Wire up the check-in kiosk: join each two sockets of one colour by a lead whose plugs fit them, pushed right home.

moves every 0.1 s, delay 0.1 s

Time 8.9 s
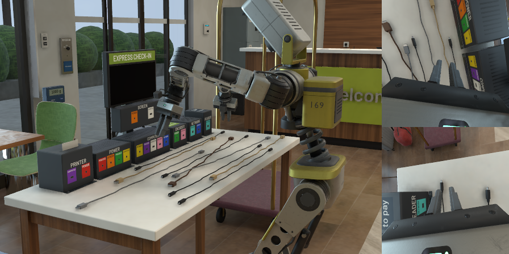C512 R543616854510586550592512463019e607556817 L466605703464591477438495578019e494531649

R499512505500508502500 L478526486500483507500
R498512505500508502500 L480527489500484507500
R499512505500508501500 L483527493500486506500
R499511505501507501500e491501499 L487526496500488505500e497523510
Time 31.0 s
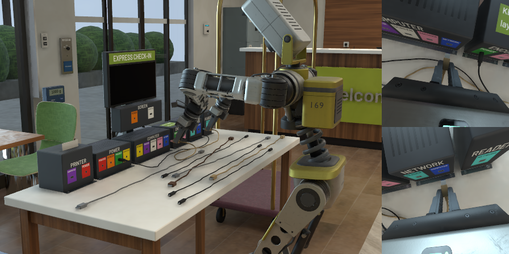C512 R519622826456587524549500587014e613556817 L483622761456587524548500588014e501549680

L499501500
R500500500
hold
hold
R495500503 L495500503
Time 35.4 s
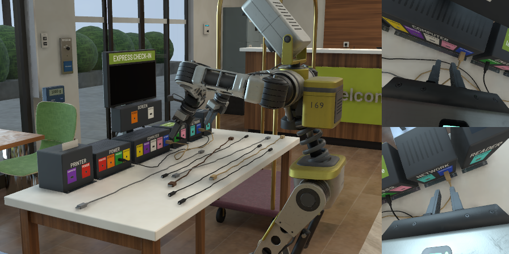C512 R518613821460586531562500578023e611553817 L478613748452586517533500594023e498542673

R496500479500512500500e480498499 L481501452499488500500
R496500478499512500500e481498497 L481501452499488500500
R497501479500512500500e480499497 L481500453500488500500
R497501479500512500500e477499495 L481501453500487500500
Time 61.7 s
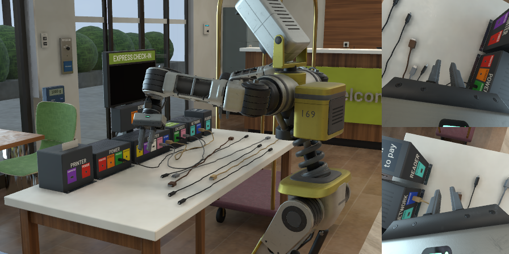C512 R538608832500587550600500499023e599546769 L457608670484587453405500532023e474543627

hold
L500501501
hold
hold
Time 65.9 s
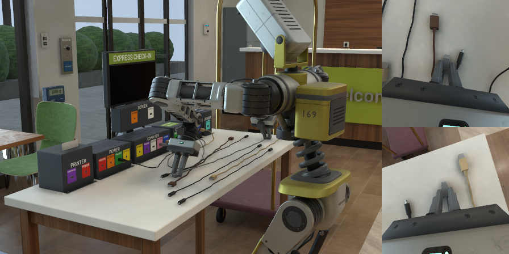C512 R592632827527587542585500447015e630553768 L485632673474586457415500552015e478552637

R497478498500498500500 L500478502500502500500
R493471497500495500500 L499472502500505500500
R480470496500492500500 L492472502500508500500
R469474495500489500500 L486476501500510500500
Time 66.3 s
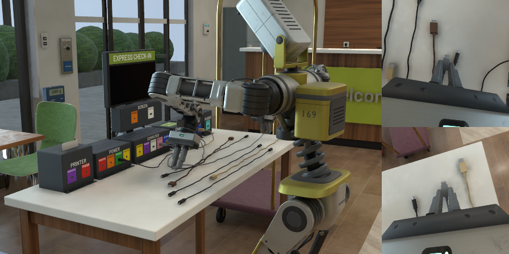C512 R590624827525587543587500450015e634551767 L485624674472587458417500555015e477546635

R460476494500487500500e483488504 L481480500500511500500
R456477494500487500500e477487505 L479481500500512500500
R454480490500487500500 L478482499499512500500
R455484485500487500500 L477484497499512500500
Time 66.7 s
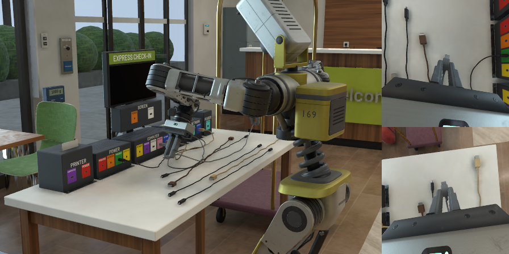C512 R571611823515587547595500469015e625546768 L477613674465587464429500570015e476539628

R456486482500487500500 L476486495500512501500
R456488479500487500500 L476487493500512501500
R456490477500487500500 L475488492500512500500
R457492475500487500500e475492500 L475489492500512500500
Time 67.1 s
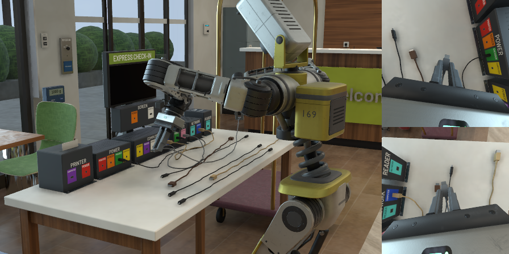C512 R554606816507587549599500486015e618544769 L468608672459586470441500581015e475536622

R458494472500487500500e476492499 L475492490500512500500
R459496469500487501500e477493498 L476494488500512500500
R460498468500487501500 L476496486500512500500
R461498468500487500500 L476497485500512500500e500497472
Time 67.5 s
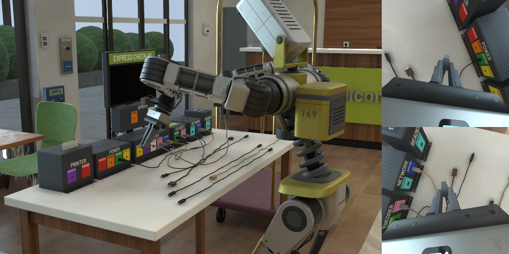C512 R533603802496587550600500509015e604540768 L455603667454586479459500591015e474534608

R462499467500487500500 L476498485500512500500
R463501466500488500500 L476499485500512500500
R464503464500487500500 L477501484500512500500
R465504463500487500500e475500493 L478503482500512500500
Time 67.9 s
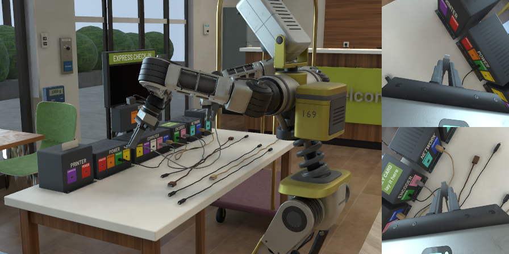C512 R518603789488587549597500525015e595540767 L446603661452587487475500597015e474534599

R466505463500487500500e473498491 L479504481500512500500
R466504463500487500500e473500490 L479504482500512500500
R466505462499487501500e473502489 L479505482500512501500
R467506462499487501500e472502487 L480506481500512500500
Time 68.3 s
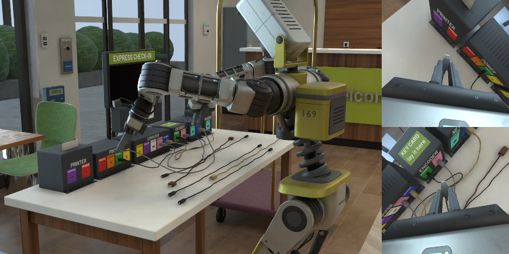C512 R501605770477586545589500546015e580540761 L435605652450587497495500600015e476538584

R468507461500487500500 L480507481500512500500
R469507461500487500500 L481508481500512500500e507515476
R470508460500487500500 L482509480500512500500e508516476
R471509460500487500500 L482509479500512500500
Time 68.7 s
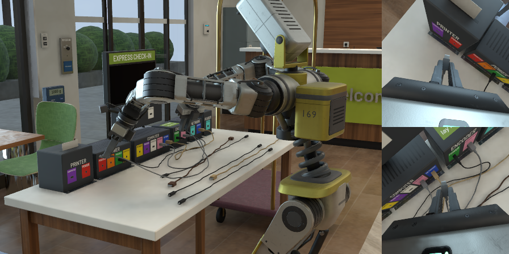C512 R489608755470587540579500561015e571542756 L427607644450587506512500599015e479542576

R470509460500487501500 L482509480500512500500
R470509460500487501500 L482509481500512500500
R471509463500487500500e477508478 L482510482500512501500
R473511469500487500500e480508479 L483512485500512500500
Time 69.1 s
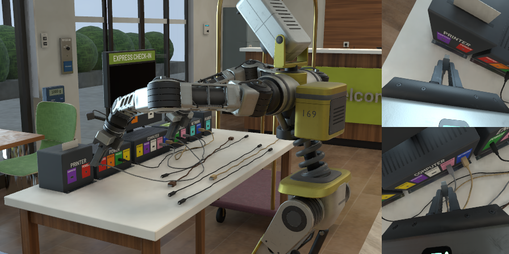C512 R474612734461587532563500577015e557547745 L418612634453587516532500595015e483547566

R478516482500488500500 L484517492500511500500
R483520494500490500500 L486519500500510500500
R487518502500493501500 L489518504500507500500
R492515504 L492515505500503500500
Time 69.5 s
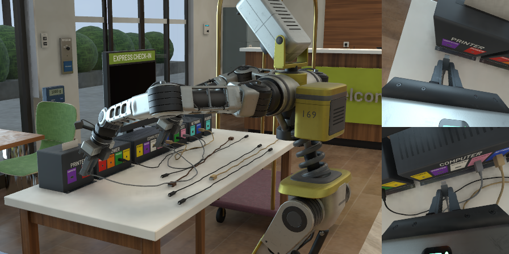C512 R465619728457587526551499586015e553551741 L412619631456587523545500589015e482549567

R496508503500499500500 L496508503
R498502501 L498502501
R500500500 L500500500
hold
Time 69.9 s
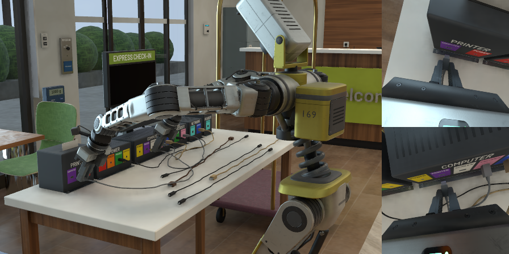C512 R463623729456587524548500588015e552555739 L410623633456587524548500588015e481550570

hold
L500500500
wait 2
R495500503 L495500503500501500500
R491500506 L490500505
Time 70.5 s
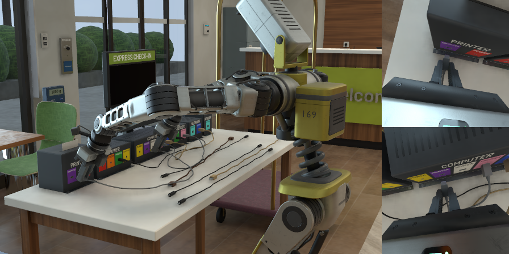C512 R463623729456587524548500588015e552555739 L410623633456587524548500588015e481550570

R490500506 L489500506
R491500505 L491500505
R492500504 L493500504500500501500e495497510
R494501503500500501500 L494501503
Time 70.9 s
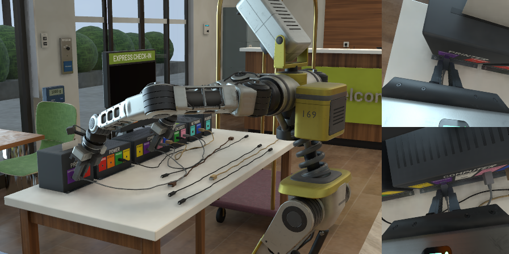C512 R459623731456587524548500588015e550556737 L406623635456587524548500587015e478550574

R495501503 L494501502
hold
hold
R494501504501500501500 L493501503501499502500
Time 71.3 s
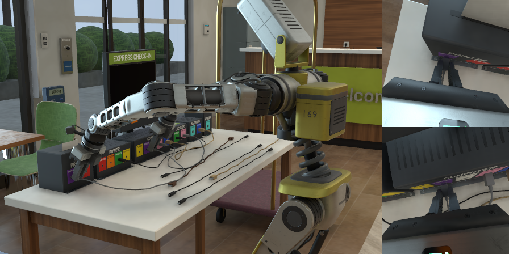C512 R458623731456587524548500588015e550557736 L405623635456587524549500587015e478549576

R491501505501500502500 L491501505
R488501507 L488501507501500502500
R487501508 L486502508
R488502507501500503500 L487502507502500503500
